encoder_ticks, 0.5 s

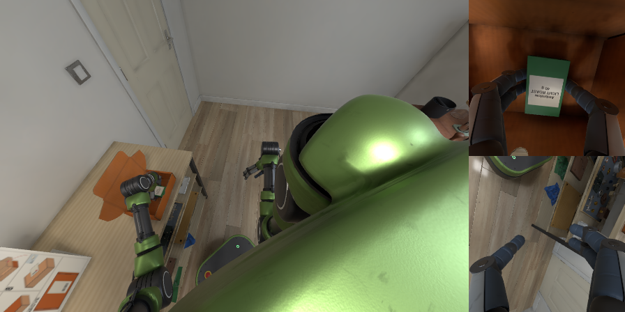R joints 44 -8 113 -5 -103 -115, 343 -384 804, 20 54 -82, 28 77 57, 68, tips 0 -43 146, 12 42 147, -12 41 146. L joints -17 12 93 13 -66 145, 593 65 822, 13 12 -98, 68 -73 -1, 51, tips 0 33 145, 12 -35 147, -12 -36 146. Torso joints 609. Base. Camera 87 -47 1603, 44 -36 -82, -64 -77 0
2548,1962,3332,1996,877,738,68,0,-43,146,12,42,147,-12,41,146,1858,2183,3106,2197,1296,3695,51,0,33,145,12,-35,147,-12,-36,146,609,0,0,2048

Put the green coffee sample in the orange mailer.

2548,1962,3333,1996,876,738,68,0,-43,146,12,42,147,-12,41,147,1858,2184,3119,2196,1285,3698,60,0,38,145,12,-39,147,-12,-41,146,608,0,0,2048
